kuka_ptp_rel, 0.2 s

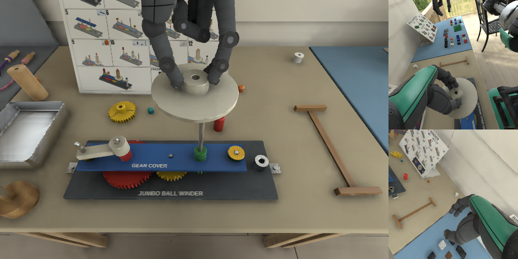R joints 140 90 -74 92 110 -104 -11, 416 -457 305, -5 9 -100, 90 44 0, 39, tips 15 20 125, 24 74 126, 7 74 125, -10 41 66, -22 39 59. L joints 111 40 -62 110 119 -79 9, 396 -3 231, -33 -8 -94, -28 96 2, 24, tips 15 -24 124, 23 -64 126, 6 -63 125, -10 -43 56, -22 -42 51. Torso joints 115. Base. Head 0 34. Camera 219 0 355, 61 0 -79, 0 -100 0

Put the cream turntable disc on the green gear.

R: PTP_REL {A1 0.14, A2 -0.11, A3 0.14, A4 -0.10, A5 -0.01, A6 -0.18, A7 0.08}
R: GRIP(39.3)
L: PTP_REL {A1 0.94, A2 -0.72, A3 -1.53, A4 0.41, A5 0.21, A6 1.20, A7 0.20}
L: GRIP(9.7)
SET_torso({t1 -0.9})
